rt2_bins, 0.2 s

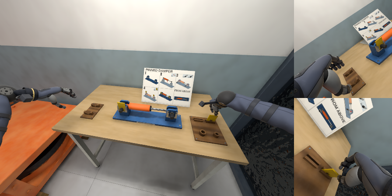R 606 -433 105, -5 -37 -93, 99 -14 0, 15, tips 15 32 125, 23 62 126, 6 62 125, -10 40 66, -21 39 60. L 579 478 203, 26 -25 -93, -88 34 -34, 62, tips 15 -9 124, 21 -86 125, 4 -85 125, -13 -86 121, -27 -88 109. Head 1 37. Camera 137 2 569, 80 2 -60, 2 -100 0

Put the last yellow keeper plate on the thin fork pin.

0 128 127 115 126 126 128 215 128 128 128 128 128 128 128 128 128 128 128 128 128 128 128 128 128 128 128 128 128 91 128 128 128 128 128 128 128 128 128 128 128 128 128 128 128 128 128
